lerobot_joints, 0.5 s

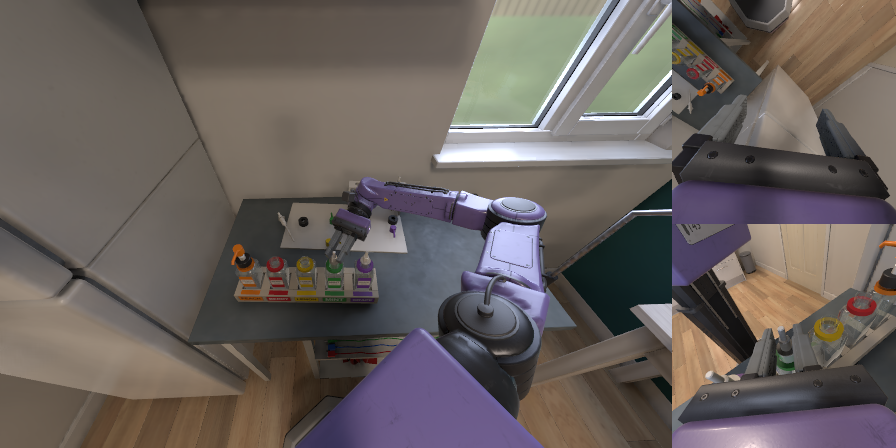R joints 66 80 100 100 6 -105 111, 390 -260 174, -34 87 -36, 93 37 0, 25. L joints 170 39 49 86 27 -152 100, 380 250 534, 0 0 -100, 0 100 0, 94. Torso joints 716. Base. Head -38 46. Camera 114 -49 653, 55 -43 -72, -61 -79 0
{"right_j1.pos": 66.5, "right_j2.pos": 79.9, "right_j3.pos": 99.7, "right_j4.pos": 99.7, "right_j5.pos": 6.1, "right_j6.pos": -104.9, "right_j7.pos": 110.7, "right_grip.pos": 26, "left_j1.pos": 169.8, "left_j2.pos": 39.0, "left_j3.pos": 49.4, "left_j4.pos": 85.8, "left_j5.pos": 27.0, "left_j6.pos": -151.6, "left_j7.pos": 99.6, "left_grip.pos": 100, "t1.pos": 715.8, "forward.pos": 0.0, "left.pos": 0.0, "turn_left.pos": 0.0, "pan.pos": -37.9, "tilt.pos": 46.1}

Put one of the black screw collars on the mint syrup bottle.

{"right_j1.pos": 71.5, "right_j2.pos": 80.0, "right_j3.pos": 101.8, "right_j4.pos": 100.1, "right_j5.pos": 7.4, "right_j6.pos": -108.3, "right_j7.pos": 116.8, "right_grip.pos": 26, "left_j1.pos": 169.8, "left_j2.pos": 39.1, "left_j3.pos": 49.4, "left_j4.pos": 86.0, "left_j5.pos": 26.9, "left_j6.pos": -151.6, "left_j7.pos": 99.6, "left_grip.pos": 100, "t1.pos": 716.1, "forward.pos": 0.0, "left.pos": 0.0, "turn_left.pos": 0.0, "pan.pos": -37.8, "tilt.pos": 46.1}
